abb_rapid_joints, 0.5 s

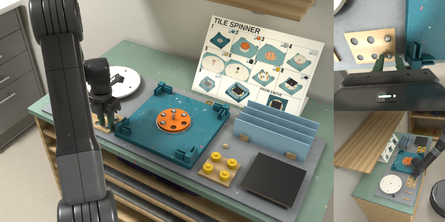R joints -45 47 87 0 46 45, 463 313 35, 0 0 -100, 0 -100 0, 31. Torso joints 494. Base. Camera -212 -373 888, 64 41 -65, 53 -85 -1
MoveAbsJ [-45.1,46.9,87.0,0.1,46.0,44.8], vmax, fine, tool0;
g_MoveTo 30.7;
Set_torso [494.2];
Set_base [0.0,0.0,0.0];

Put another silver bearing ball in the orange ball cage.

MoveAbsJ [-45.1,47.4,87.1,0.1,45.6,44.8], vmax, fine, tool0;
g_MoveTo 0.0;
